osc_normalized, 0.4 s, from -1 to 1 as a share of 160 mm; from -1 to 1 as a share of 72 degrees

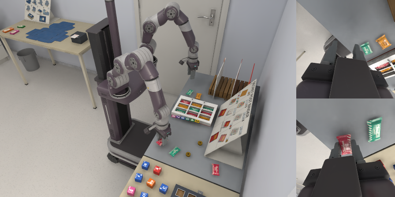R 398 -321 35, 1 -1 -100, 91 -41 1, 32. L 359 266 79, 0 0 -100, 63 -78 0, 46. Base. Camera 714 -1008 1016, -37 65 -66, 89 46 -5

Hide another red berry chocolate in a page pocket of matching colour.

[0.184, 0.608, 0.115, 0.001, -0.005, -0.317, 0.38, 0.000, 0.001, 0.000, 0.000, 0.000, 0.000, 0.02, 0.000, 0.000, 0.000]
